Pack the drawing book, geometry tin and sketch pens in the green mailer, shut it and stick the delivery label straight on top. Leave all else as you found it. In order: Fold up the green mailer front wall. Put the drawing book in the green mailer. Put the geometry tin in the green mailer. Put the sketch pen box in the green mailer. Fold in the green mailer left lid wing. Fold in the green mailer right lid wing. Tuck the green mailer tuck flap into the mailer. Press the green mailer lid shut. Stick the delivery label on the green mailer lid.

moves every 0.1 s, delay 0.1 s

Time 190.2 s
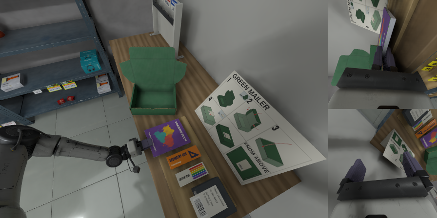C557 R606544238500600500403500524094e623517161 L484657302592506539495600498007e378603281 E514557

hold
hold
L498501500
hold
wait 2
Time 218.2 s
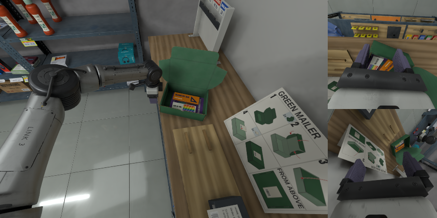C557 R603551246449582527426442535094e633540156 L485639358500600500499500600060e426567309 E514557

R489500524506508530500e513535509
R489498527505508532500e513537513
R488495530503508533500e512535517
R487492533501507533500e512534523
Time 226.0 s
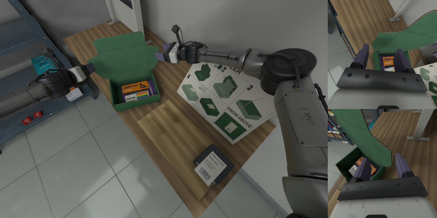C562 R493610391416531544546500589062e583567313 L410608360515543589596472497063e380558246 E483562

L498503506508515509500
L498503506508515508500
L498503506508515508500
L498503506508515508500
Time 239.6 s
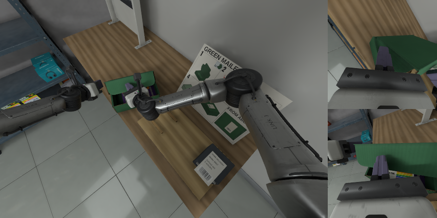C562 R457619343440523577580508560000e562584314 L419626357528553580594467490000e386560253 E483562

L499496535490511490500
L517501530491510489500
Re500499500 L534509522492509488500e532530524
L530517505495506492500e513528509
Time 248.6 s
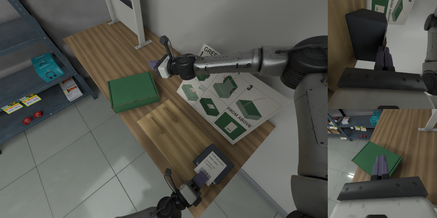C562 R484605362421539547551500586000e590557311 L540643252577500564500400500000e428657195 E483562

R495503502500498499500 L493488495
R490505504499496498500 L488475492
R487506505499495498500 L482470493500499500500
R488507505499495498500 L480473502500496500500
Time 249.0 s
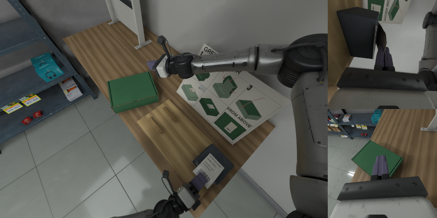C562 R481607363420541543547500588000e586556312 L535635249577500564500400500000e424655198 E483562

R490508505499495498500 L475481519499491500500
R490507505499495498500 L470490536498487500500
R489507505499495498500 L466497546498485500500e491495509
R488506505499495498500 L465499548499484501500e492496509
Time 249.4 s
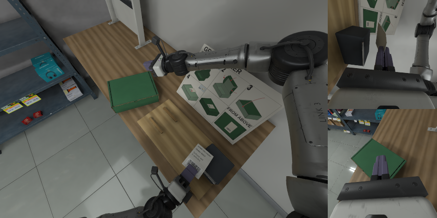C562 R476610366418544536540500592000e579555313 L523629262565502576500400503000e420653201 E483562

R489507505499496497500 L465500548499484501500
R489507504500496497500 L466501547498484500500
R489507504500495498500 L466501547498484500500
R489507505499495498500 L466501548498484501500
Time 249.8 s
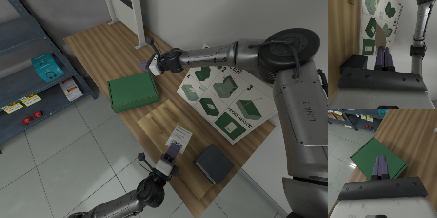C562 R471613367417547530533499594000e571555314 L508629282546504589500400505000e418652205 E483562

R489506505499495498500 L466501548498484501500
R488506505499495498500 L465501547498484500500e503497517
R489507505499496498500 L465501546498484500500e504496519
R489507505499496498500 L465501546498484501500e507496520
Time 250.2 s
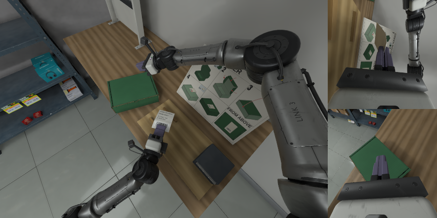C562 R466616370417550523526500596000e563556315 L493630303524507597499400508000e419651212 E483562

R489507504499495497500 L466501546498484501500e509496520
R489507504500495497500 L466501546498484501500e510496522
R489506505500495498500 L466501546498484501500e511495523
R490506505499496498500 L466500546498484500500e512493525
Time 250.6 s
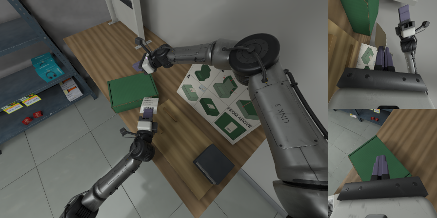C562 R462619372417554516519500598000e555559314 L478630323501510599499401510000e423649221 E483562

R494503503 L466501545498484500500e513492526
L466501545498484501500e514491527
R501501500500500500500 L466501545498484501500e515489529
L469501541498485500500e514487529
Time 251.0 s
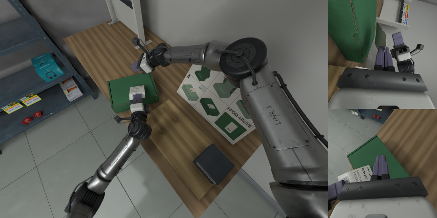C562 R460620372417555514517500599000e551560314 L463630342477513597496401512000e428645233 E483562

L480500526499490500500e509491518
hold
hold
hold
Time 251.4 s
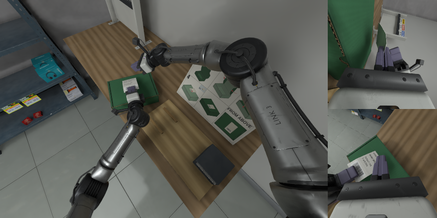C562 R460620372417555514517500599000e551560314 L458630349469514594495401513000e430642237 E483562

hold
L500500501
R500499501 L500500501
R500499502 L500500502
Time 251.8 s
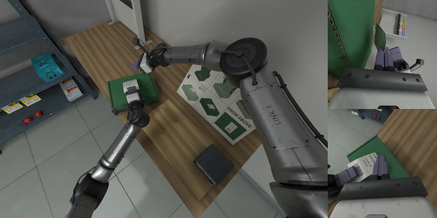C562 R460620372417555514517500599000e551560314 L458630349469514594495401513000e430642237 E483562

hold
hold
hold
R494512498 L498509506
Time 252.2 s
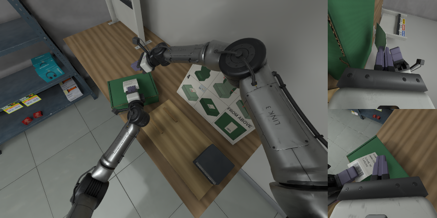C562 R460620373417555514517500599000e551560314 L458630349469514594495401513000e431642238 E483562

R488523498 L496518511499500501500
R484528497 L496518508
R485526497 L499514502500500500500
R486527497 L501513500
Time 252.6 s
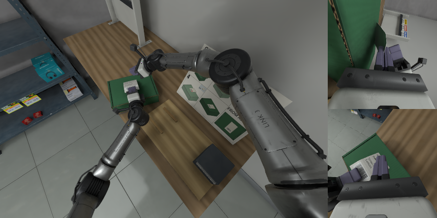C562 R454630372417555514517500599000e545570313 L457637352469514594496401513000e432642238 E483562

R488526498 L501512500
R492522499 L500508500
R497518500
R500515501
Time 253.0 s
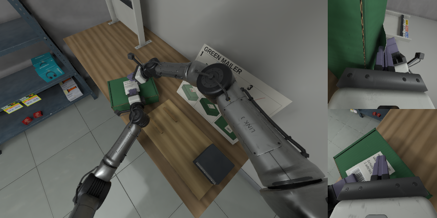C562 R451640371417555514517500599000e539579311 L457641352469514594496401513000e433643237 E483562

R501512500
hold
R500507498
hold
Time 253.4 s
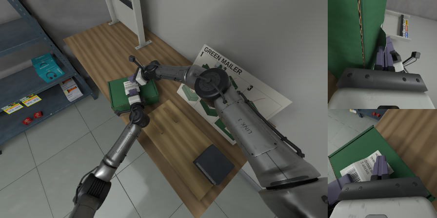C562 R451641372417554515517500598000e539581310 L457640352469514594496401513000e433643237 E483562

hold
hold
hold
L500501499500500500513
hold
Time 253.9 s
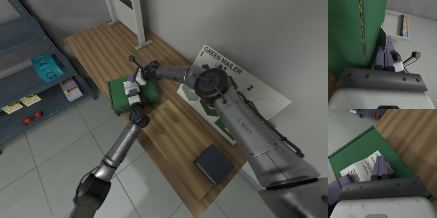C562 R451641372417554515517500598000e539581310 L457640352469514594496401513000e433643237 E483562

hold
hold
hold
hold
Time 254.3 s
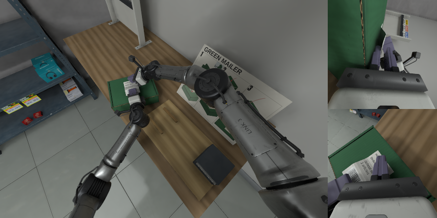C562 R451641372417554515517500598000e539581310 L457641352469514594496401513013e433643237 E483562

L502499494
L505499486
L507499480
L507499478
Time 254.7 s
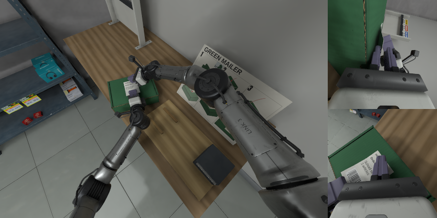C562 R451641372417554515517500598000e539581310 L459640348469514594496401513013e432645234 E483562

R501504496 L509496472
R502498496 L513491462
R504497487 L513490460500500500540
R508498474 L509491471500500500540
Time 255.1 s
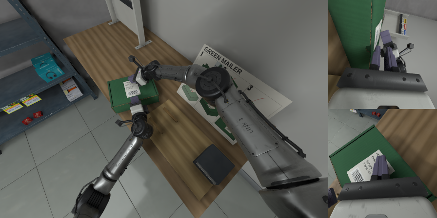C562 R451641369417554514517500599000e542579312 L463637334469514594496401514013e432649226 E483562

R509501473 L506492482500500500540e497503491
R506505486 L506492485500500500540
R501507496 L505493484500500500540
R500506499 L505493483500500500540
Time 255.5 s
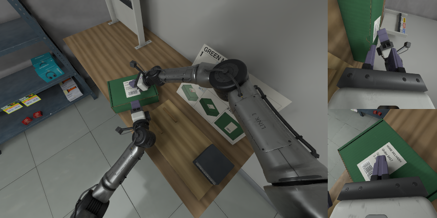C562 R454641363417554515517500598000e549576313 L466633326469514594495401514042e431651222 E483562

R501504498 L506493483500500500540
R502499497 L506494483500500500540
R504497488 L504495486500499500534
R508498475
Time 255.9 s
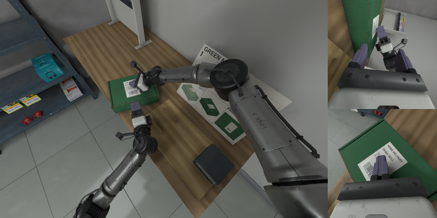C562 R454641360417554514517500599000e551575314 L468631319469514594495401514078e432652218 E483562

R509502473
R506507485
R501508496 L500500500
hold
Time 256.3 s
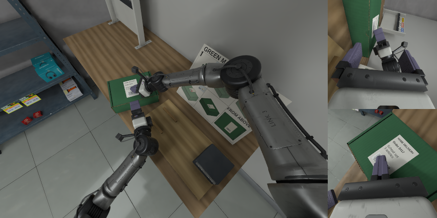C562 R457641353417554515517500598000e557574315 L468630319469514594495401513094e432653218 E483562

hold
hold
hold
hold
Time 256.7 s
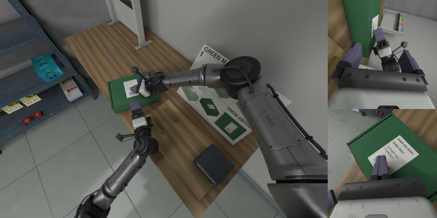C562 R457641354417554515517500599000e557574314 L468630319469514594495401514094e432653218 E483562

hold
hold
L501501498
L501501497
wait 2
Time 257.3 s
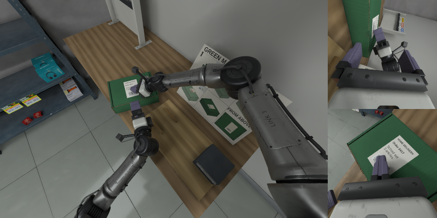C562 R457641354417554515517500599000e557574314 L468631319469514594495401513094e432653218 E483562

hold
R503486499500500499540
R507466500500501499540
R518456507501503501540
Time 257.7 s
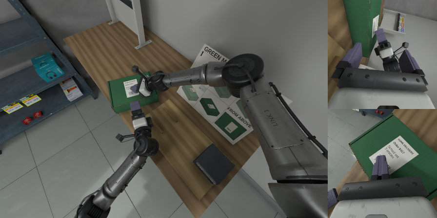C562 R458635353417554515518500598000e559567315 L468631319469515594495401514094e432653218 E483562

R529461511501506503540 L500499501
R535465512500507504540
R536466510500507504540
R536466511501507504540
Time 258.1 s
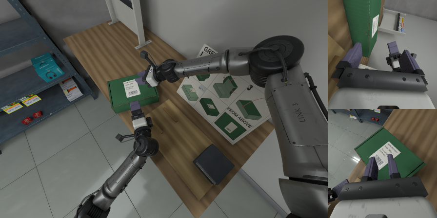C562 R472619358417550524527500596036e574557314 L468630319469514594495401514094e432653218 E483562

R534468511501507503540
R521480507501504502540
R507493502500501501540
hold
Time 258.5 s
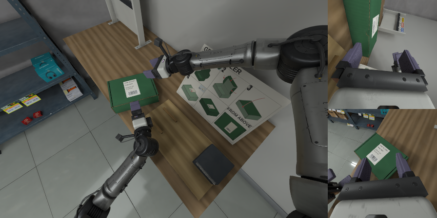C562 R481610361417547530533500594072e584552312 L468630319469514594495401514094e432653218 E483562

hold
hold
hold
R500501500
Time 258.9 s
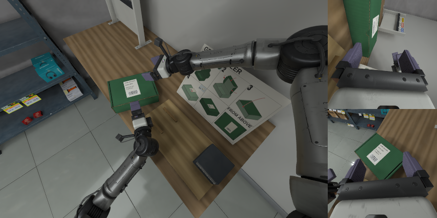C562 R481610361417547529533500594094e584552312 L468630319469514594495401514094e432653218 E483562

R500501500
hold
hold
hold
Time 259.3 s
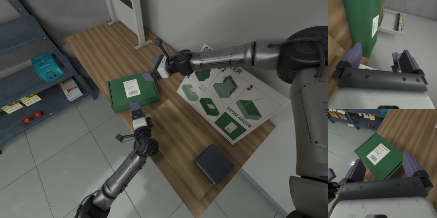C562 R481610361417547529533500594094e584552312 L468630319469514594495401514094e432653218 E483562

hold
hold
hold
hold
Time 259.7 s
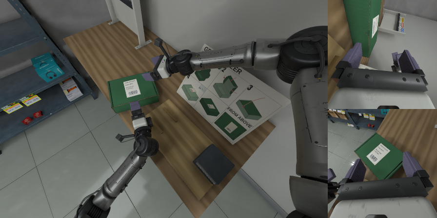C562 R481610361417547529533500594094e584552312 L468630319469514594495401514094e432653218 E483562

done
